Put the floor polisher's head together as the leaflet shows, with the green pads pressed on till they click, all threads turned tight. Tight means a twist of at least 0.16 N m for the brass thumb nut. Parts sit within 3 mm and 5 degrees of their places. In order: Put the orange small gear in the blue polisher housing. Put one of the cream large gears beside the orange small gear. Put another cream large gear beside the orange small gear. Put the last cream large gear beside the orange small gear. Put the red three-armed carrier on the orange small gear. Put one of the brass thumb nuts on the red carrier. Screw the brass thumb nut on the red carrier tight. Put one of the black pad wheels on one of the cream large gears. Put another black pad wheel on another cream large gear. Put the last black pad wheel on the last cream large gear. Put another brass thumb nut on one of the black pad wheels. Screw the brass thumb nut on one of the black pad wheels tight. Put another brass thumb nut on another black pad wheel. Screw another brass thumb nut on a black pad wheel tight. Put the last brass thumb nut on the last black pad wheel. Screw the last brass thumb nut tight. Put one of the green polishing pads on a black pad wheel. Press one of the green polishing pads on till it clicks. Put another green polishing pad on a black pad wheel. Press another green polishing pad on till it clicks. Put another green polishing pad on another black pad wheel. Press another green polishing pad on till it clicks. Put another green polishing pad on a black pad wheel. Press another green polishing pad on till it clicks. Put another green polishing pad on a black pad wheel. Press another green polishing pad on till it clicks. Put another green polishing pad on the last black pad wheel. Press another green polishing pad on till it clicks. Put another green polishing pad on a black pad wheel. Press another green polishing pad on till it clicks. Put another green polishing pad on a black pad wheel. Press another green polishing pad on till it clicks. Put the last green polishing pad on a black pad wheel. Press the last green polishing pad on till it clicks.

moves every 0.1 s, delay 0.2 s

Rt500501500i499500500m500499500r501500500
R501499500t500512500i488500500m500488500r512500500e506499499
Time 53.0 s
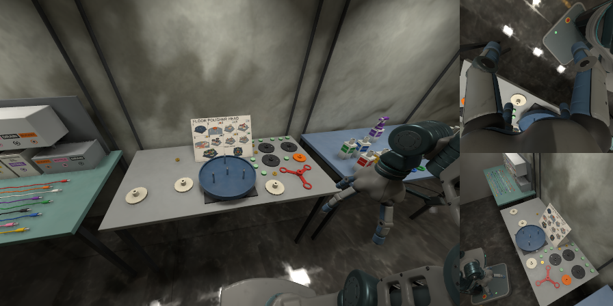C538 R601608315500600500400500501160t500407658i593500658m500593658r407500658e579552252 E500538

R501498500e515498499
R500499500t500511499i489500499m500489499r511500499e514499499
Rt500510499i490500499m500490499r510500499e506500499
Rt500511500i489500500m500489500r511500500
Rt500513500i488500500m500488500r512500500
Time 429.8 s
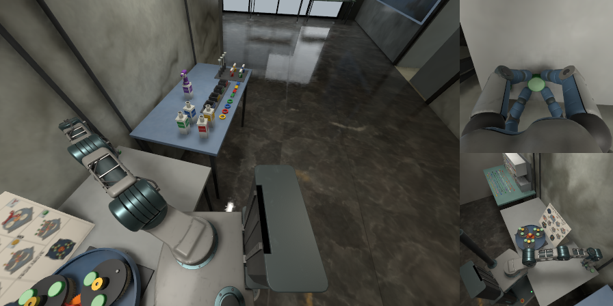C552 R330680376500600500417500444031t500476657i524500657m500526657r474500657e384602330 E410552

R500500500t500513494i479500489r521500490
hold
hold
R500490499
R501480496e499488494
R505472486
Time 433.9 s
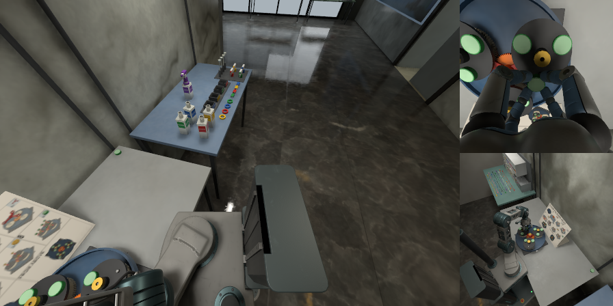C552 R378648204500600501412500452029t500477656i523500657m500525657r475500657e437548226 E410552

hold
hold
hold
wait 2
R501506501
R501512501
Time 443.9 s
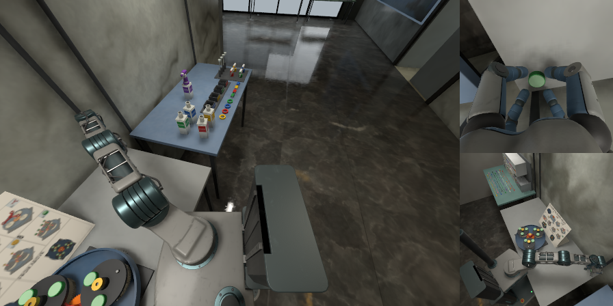C552 R331678394487599510404490475050t500465658i534500658m500534657r465500657e390603337 E410552

Ri501500500
Rt500506500i495500500m500495500r505500500
hold
Rt500506500m500495500r505500500
Rt500502499m500498499
Rt500505498i494500498m500493498r507500498
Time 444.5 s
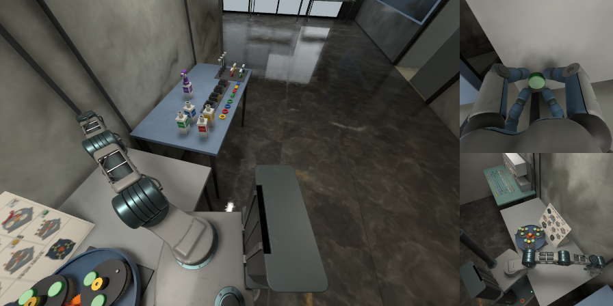C552 R331679394487599510404490475040t500471658i530500657m500530657r470500657e390603337 E410552

Rt500508497i489500496m500489496r511500496
R503501498499500499500t500508497i488500495m500488495r512500495
R507500494497500496500t500505498i493500497m500493497r507500497
R511501491496500494500t500502500i496500499m500497499r503500499
R513502491496500494500i497500500r502500500
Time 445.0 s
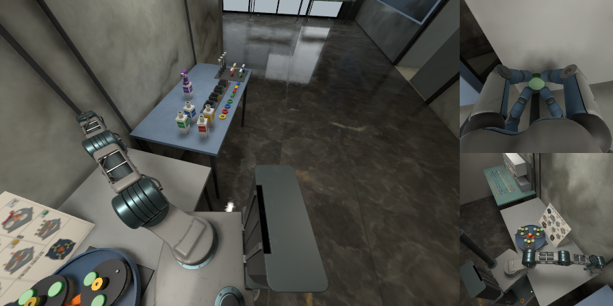C552 R332679393489599508403491475029t500476656i525500656m500524655r476500656e390604338 E410552

R513502490495500494500i497500499
R513503490495500494500
R511504492496500495500t500501499i498500499m500499500r501500499
Rt500500499i500500499m500499500r501500500
Rt500498500i502500500m500502500r498500500
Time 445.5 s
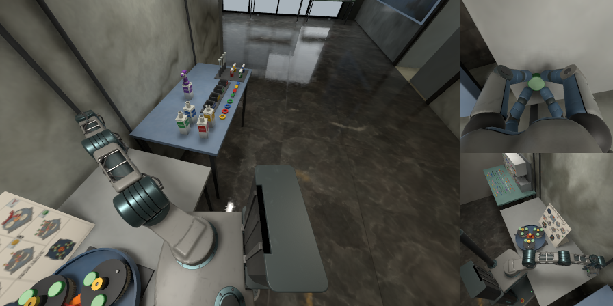C552 R338679389498600501403499476031t500475657i525500656m500525656r475500656e389602337 E410552

Rt500496500i504500500m500504500r496500500
hold
hold
Rt500497500
hold
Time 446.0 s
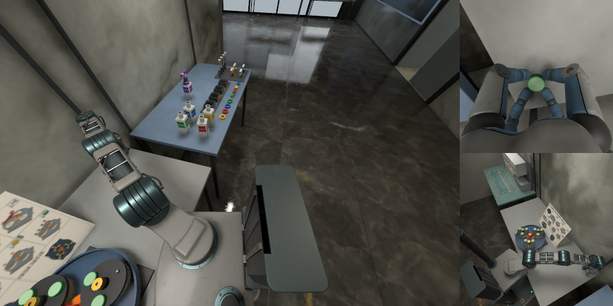C552 R339680388499600500403499476039t500471656i529500656m500529656r471500656e389603337 E410552

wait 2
Rt500502501i498500501m500499502r501500502
hold
Rt500503501i497500501m500498501r502500501
Rt500504500i496500500m500496500r504500500
R500501500t500505500i495500500m500495500r505500500
Rt500505500i495500500r505500500
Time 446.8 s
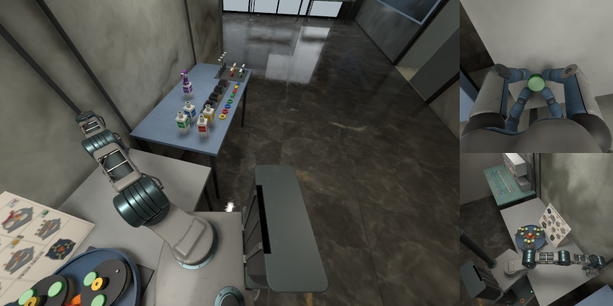C552 R339680388499600500403500476036t500472657i527500657m500527657r473500657e389603338 E410552

Rt500501500i499500500m500499500r501500500
R500501499t500505497i490500495m500490495r510500495
R500501500t500511494i482500491m500482491r518500491
Rt500514493i477500488m500477488r523500488
Rm500479489
Rm500479489
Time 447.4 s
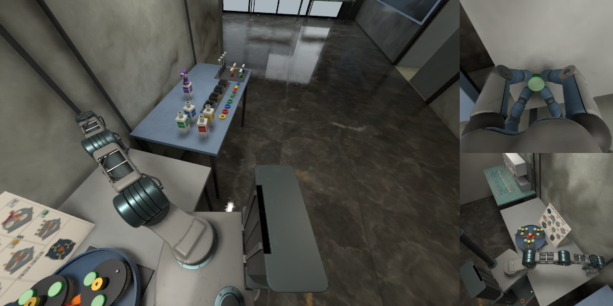C552 R339680388499600500403499476030t500476656i524500657m500525657r475500657e390603338 E410552

hold
hold
R501490499
R503480495500501500500e499484492
R508473484
R514473470500502499500
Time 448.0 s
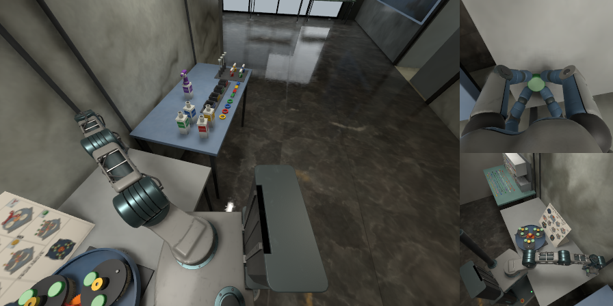C552 R339676387499600500403499476029t500476656i524500657m500524657r476500657e390600336 E410552

R520476459500502499500
R524481453500503500500
R526485451500503500500
R526487451500503499500
R526489451500503499500
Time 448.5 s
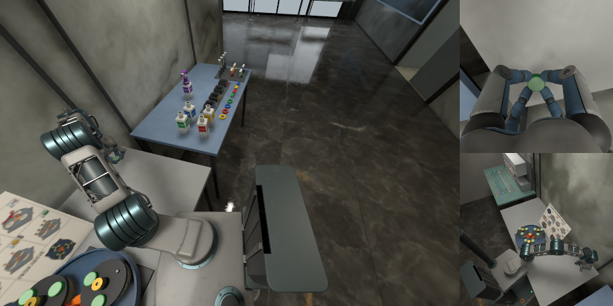C552 R350664366498600500402499480029t500476656i524500657m500524657r476500657e395574315 E410552

R526491450499503499500
R526491450499503499500
R525491450
R525491450499502499500
R525492450499503499500
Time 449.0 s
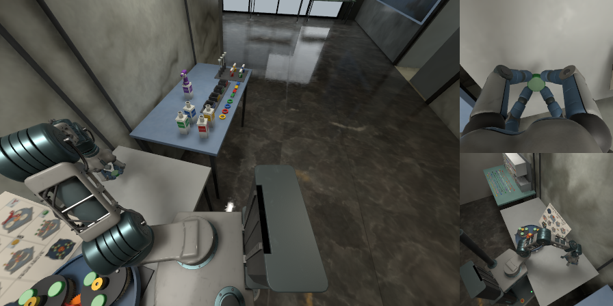C552 R363659340499600501401499485029t500476656i524500657m500524657r476500657e405558292 E410552

R525492450500503499500
R525491450500503499500
R525491450499503499500
R525492451499502499500
R525492451499502499500
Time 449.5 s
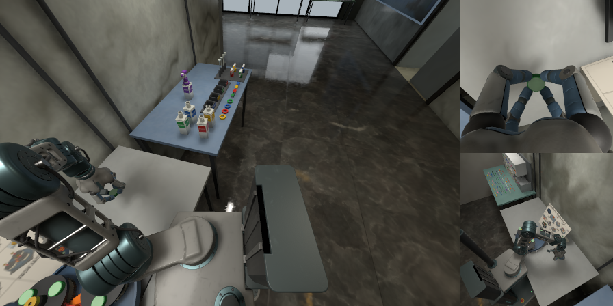C552 R377655313499600501400499490029t500476656i524500657m500524657r476500657e418549269 E410552

R525492450500503499500
R525492450500503499500
R525492450499503499500
R525492450499503499500e535499459
R525492450e536500460
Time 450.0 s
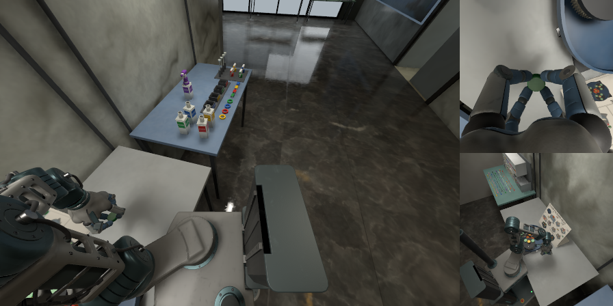C552 R390651286499600501400499495029t500476656i524500657m500524657r476500657e436546247 E410552

R526493450500502499500
R526494451500503499500
R523495454
R522497456499502500500
R517500467499502500500
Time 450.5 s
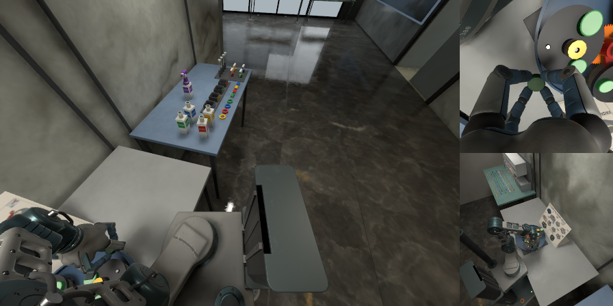C552 R403647260500600501400500500029t500476656i524500657m500524657r476500657e458546229 E410552

R511502479
R504502489
R501501496e499494505
Re497494506
hold
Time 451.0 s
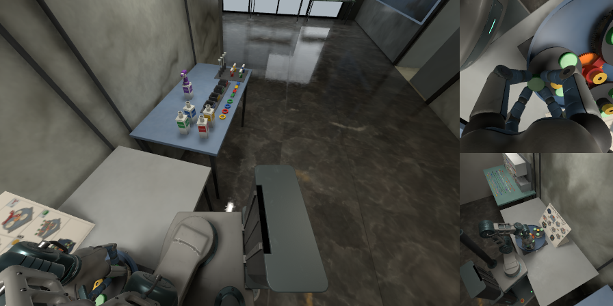C552 R408648249500600500400500502029t500476656i524500657m500524657r476500657e467546226 E410552

R499500501
R499500500
hold
hold
hold
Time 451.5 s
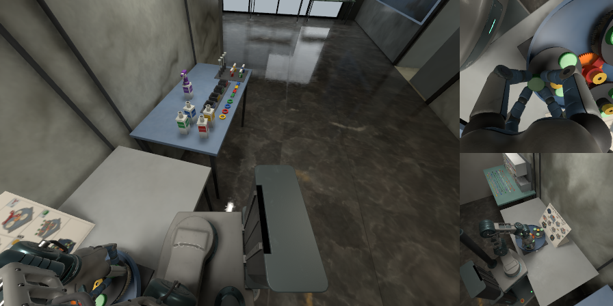C552 R408648249499600500400499502029t500476656i524500657m500524657r476500657e467546228 E410552

R500506500
R500512500t500512495i478501489r522501489
R500513500
R500510500
R500506500
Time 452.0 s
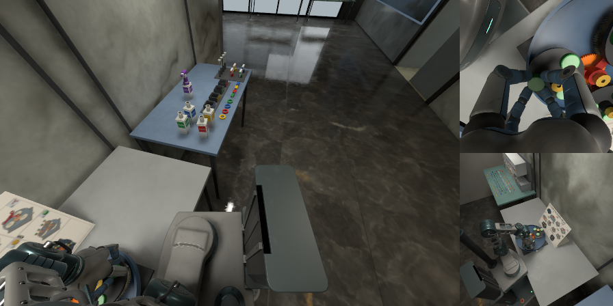C552 R408652249500600500400500502029t500476656i524500657m500524657r476500657e464546228 E410552

R500504500
hold
hold
hold
Rt500506498i489500495m500489495r511500495
R500501500t500501500i499500500m500501500r499500500
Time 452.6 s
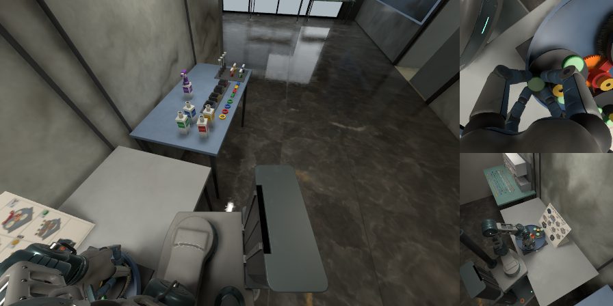C552 R408654249500600500400500502029t500476656i524500657m500524657r476500657e463546229 E410552

Rt500498500i502500500m500502500r498500500
Rt500496500i504500500m500504500r496500500
R500496501t500494500i506500500m500505500r494500500
R500492501t500498500i501500500m500501500r499500500
R500490500t500506498i490500497m500491497r510500497
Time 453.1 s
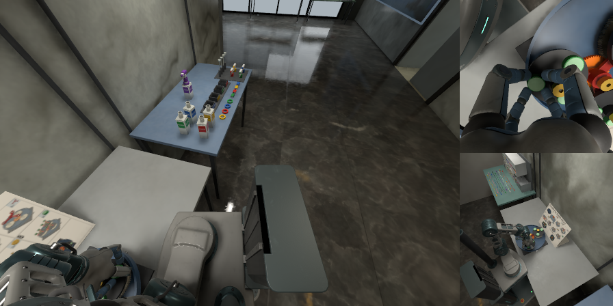C552 R409653249500600500400500501038t500471657i528500657m500528657r471500657e463546229 E410552

R500490500t500504500i496500500m500496500r504500500
R500493500t500503501m500498501r502500501
Rt500502499i495500498m500495498r505500498
Rt500499501i501500501m500501501r499500501
Rt500504499i493500498m500494498r506500498
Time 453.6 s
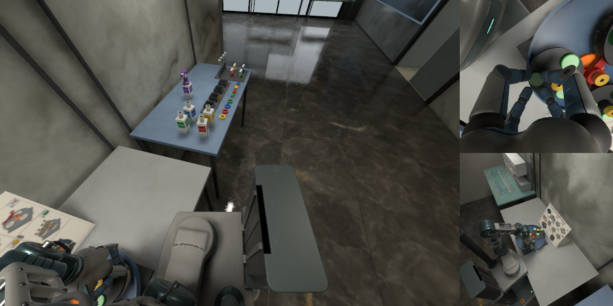C552 R408649249499600500400499502030t500475657i524500657m500524657r476500657e466546228 E410552

Rt500502502i499500502m500499502r501500502
Rt500510500i491500501m500491501r509500501
Rt500510501i492500502m500491502r509500502
Rt500505498i492500497m500493497r508500497
Rt500503500i497500500m500496500r504500500
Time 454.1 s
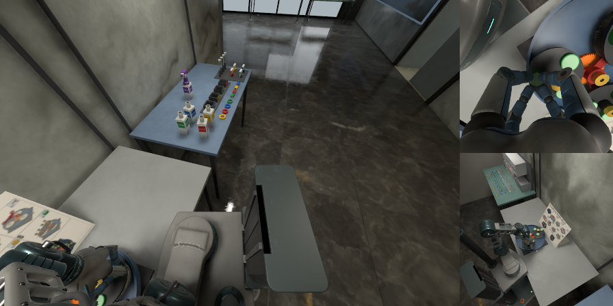C552 R408650249500600500400500502014t500483657i516500658m500517658r483500658e466546228 E410552

R500501500t500504498i493500497m500493497r507500497
R500504500t500510496i486500493m500486493r514500493
R500507500t500501499i498500499m500498499r502500499
R500509500t500501500i498500499m500498499r502500499
R500510500t500499500i501500500m500500501r499500500
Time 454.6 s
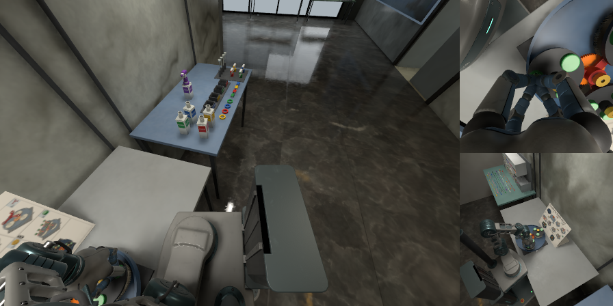C552 R408651249500600500400500502004t500488656i510500656m500511656r490500656e465546228 E410552

R500513500t500504498i492500496m500492496r508500496
R500515500t500510495i484500491m500484491r516500491e492502507
R500515500500501499500t500512493i481500488m500481488r520500488
Ri481500489m500481489
R501515499t500511494
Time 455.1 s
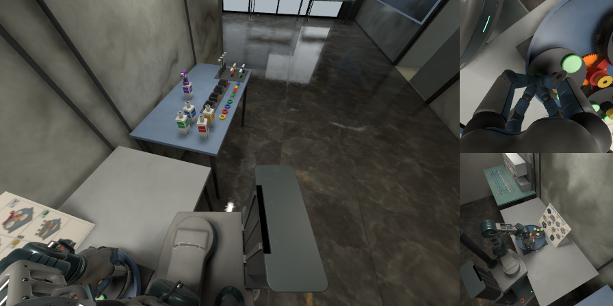C552 R407652249498600500400498502002t500489655i509500655m500510655r491500655e463546229 E410552

Ri482500490m500482490
hold
R501516499
R501517499
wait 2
R501508499
R500498499500499498500t500510495i483500490m500483490r517500490
R496486497500495498500t500496500i498500497m500498497r502500497
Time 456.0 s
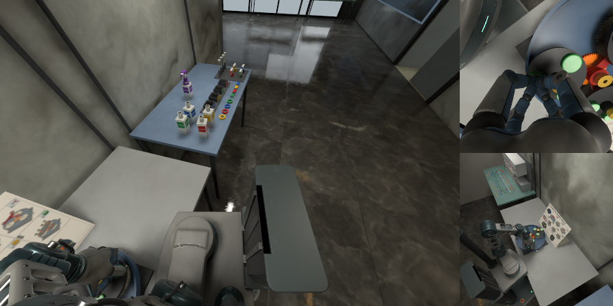C552 R408652249498600500400498502002t500489655i509500655m500510655r491500655e464546229 E410552

R490475495501491500500t500472503i528500503m500526503r473500503
R483472493501486500500t500459503i542500503m500544503r453500503
R476475491500483500500t500459501i546500502m500545502r454500502
R472479489499482500500t500475500
R472481488500482500500t500489499m500514499
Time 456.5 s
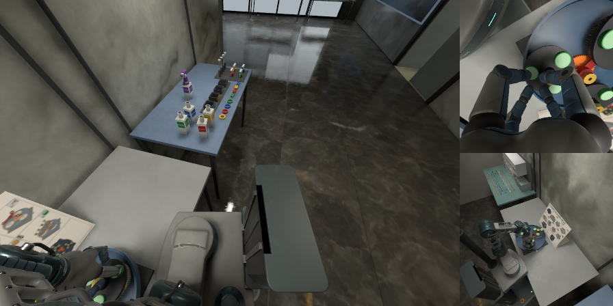C552 R403642247500600501401500486062t500458658i537500658m500538659r461500659e465546229 E410552

R472481488500482500500
R471481488500482500500i502500500
R471481489499482500500
R473482489499483500500
R477486491500485501500
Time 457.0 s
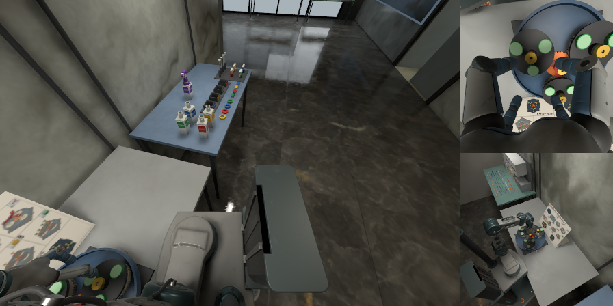C552 R388631240500600500411500454100t500441657i559500657m500559658r441500657e455546230 E410552

R483490493500489501500
R491494497
R497498499500498500500
hold
hold
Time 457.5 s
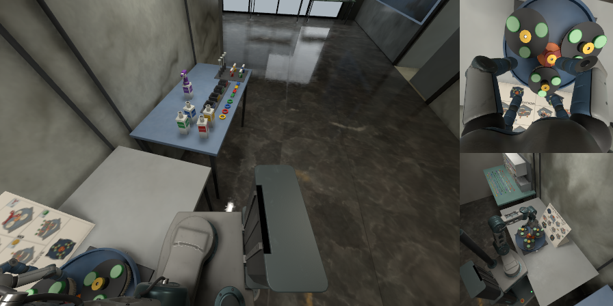C552 R379625237500600500422500437100t500441657i559500657m500559658r441500657e449547230 E410552

hold
hold
hold
hold
hold
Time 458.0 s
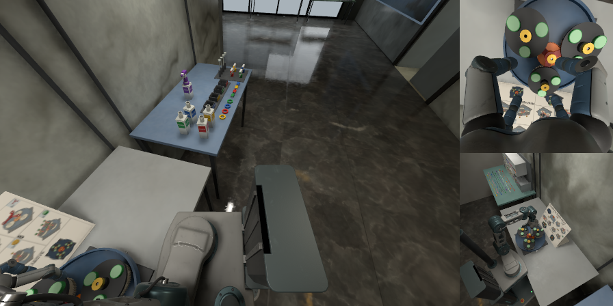C552 R379625237500600500422500437100t500441657i559500657m500559658r441500657e449547230 E410552

hold
hold
hold
hold
hold
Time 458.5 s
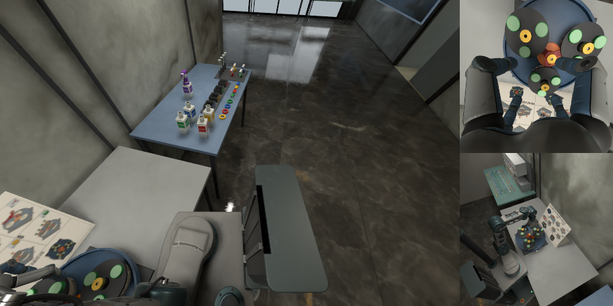C552 R379625237500600500422500437100t500441657i559500657m500559658r441500657e449547230 E410552

done
